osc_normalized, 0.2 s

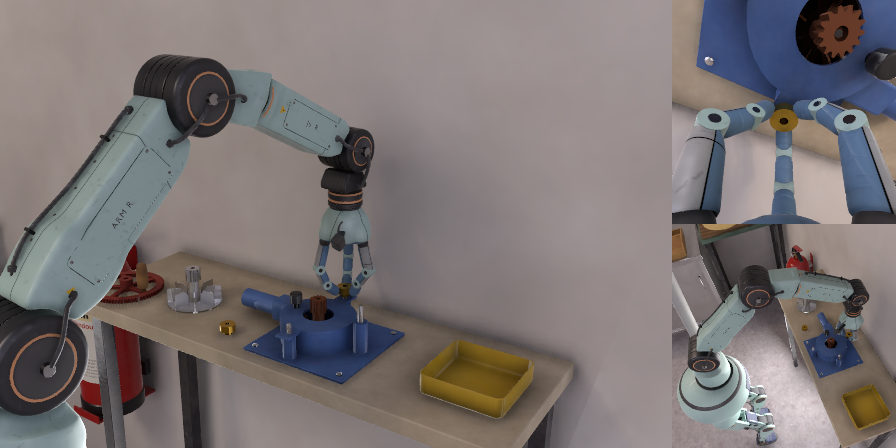R 567 -69 73, 0 0 -100, 7 100 0, 22, tips 0 -19 146, 16 10 146, -16 9 147. Base. Camera -453 -739 606, 78 53 -32, 56 -83 0

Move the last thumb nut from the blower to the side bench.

[0.001, 0.004, 0.000, 0.002, 0.001, 0.649, 0.90, 0.000, 0.000, 0.000, 0.000, 0.000, 0.000, 0.000, 0.000, 0.000, 0.000, 0.000, 0.000]
